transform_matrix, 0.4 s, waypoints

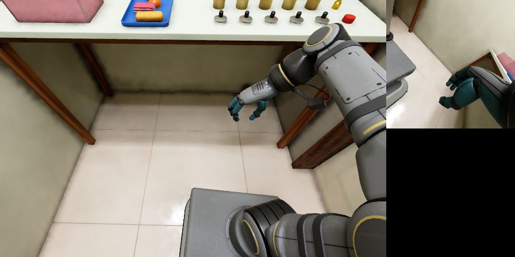R 310 60 696, 0 0 -100, -8 100 0, 27, tips 13 19 104, 18 59 105, 3 59 105. Base. Head 6 56. Camera 10 166 1070, 55 6 -83, 10 -99 0
matrix: -0.996 -0.085 -0.002 0.310 -0.085 0.996 0.002 0.060 0.002 0.002 -1.000 0.696; gripper: 0.027; thumb: 0.013 0.019 0.104; index: 0.018 0.059 0.105; middle: 0.003 0.059 0.105
base: 0.000 0.000 0.000
head: 0.103 0.983

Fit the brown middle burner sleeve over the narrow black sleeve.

matrix: -0.995 -0.103 0.006 0.319 -0.104 0.993 -0.061 0.053 0.001 -0.062 -0.998 0.587; middle: 0.002 0.059 0.106
head: 0.104 0.983
